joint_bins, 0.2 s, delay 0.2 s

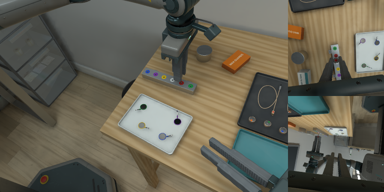R joints 89 34 -112 58 -1 89 70, 648 -135 150, -41 89 -21, -91 -42 0, 14. L joints 84 26 -81 82 -96 96 10, 685 145 62, -2 2 -100, -71 -70 0, 20. Torso joints 623. Camera 538 -269 572, 3 59 -81, 96 -26 -15

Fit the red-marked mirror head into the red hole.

128 128 128 128 128 128 128 27 128 128 128 128 128 128 128 0 128
